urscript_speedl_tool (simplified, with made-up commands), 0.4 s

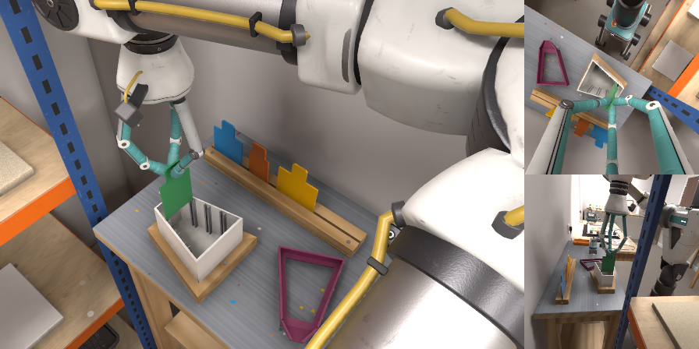R -103 476 412, 0 100 0, -78 0 63, 0, tips 0 -6 199, 4 4 198, -3 3 199. Camera 1503, 3 76 65, 100 -4 0

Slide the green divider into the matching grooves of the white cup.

speedl(in_tool([-0.001, -0.002, 0.114, 0.00, 0.00, 0.00]), a=5)
rq_move(204)
set_thumb([0.001, -0.003, 0.001])
set_index([0.000, 0.000, 0.000])
set_middle([0.000, -0.003, -0.002])
